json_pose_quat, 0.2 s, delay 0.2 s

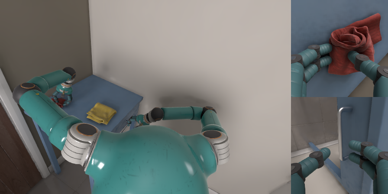R 423 34 781, 30 49 -82, 43 70 57, 30, tips 0 -24 146, 12 23 146, -12 23 147. L 567 503 821, -3 32 -95, -9 94 33, 26, tips 0 23 145, 12 -20 146, -12 -21 146. Base. Camera -223 123 1530, 78 -16 -60, -8 -98 16
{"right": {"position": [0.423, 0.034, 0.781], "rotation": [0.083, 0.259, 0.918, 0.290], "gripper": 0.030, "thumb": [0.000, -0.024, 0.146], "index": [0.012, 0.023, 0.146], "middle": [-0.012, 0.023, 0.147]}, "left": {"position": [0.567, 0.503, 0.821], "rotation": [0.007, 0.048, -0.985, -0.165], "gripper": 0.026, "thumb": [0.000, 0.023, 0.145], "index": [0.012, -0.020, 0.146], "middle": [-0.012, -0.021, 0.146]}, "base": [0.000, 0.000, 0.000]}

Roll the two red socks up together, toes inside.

{"right": {"position": [0.424, 0.034, 0.780]}, "left": {"position": [0.566, 0.511, 0.816], "rotation": [0.005, 0.050, -0.989, -0.138], "gripper": 0.000, "thumb": [0.000, 0.007, 0.139], "index": [0.012, -0.009, 0.143], "middle": [-0.012, -0.009, 0.142]}}
